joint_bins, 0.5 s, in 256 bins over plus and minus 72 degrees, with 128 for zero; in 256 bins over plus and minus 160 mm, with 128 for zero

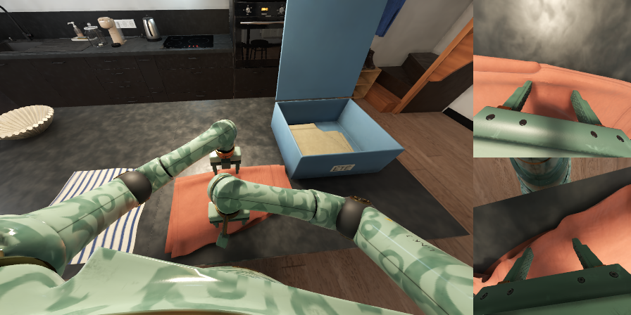R joints 52 2 -86 102 93 -124 122, 273 63 44, 0 0 -100, -27 96 0, 76. L joints 46 17 -51 85 88 -128 -72, 469 118 45, 0 1 -100, 27 -96 -1, 76. Torso joints 456. Base. Head 10 50. Camera 108 13 579, 63 11 -77, 17 -99 0

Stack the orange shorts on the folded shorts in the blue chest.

120 128 130 121 117 133 117 177 124 126 128 120 117 139 117 176 128 128 128 128 128 128
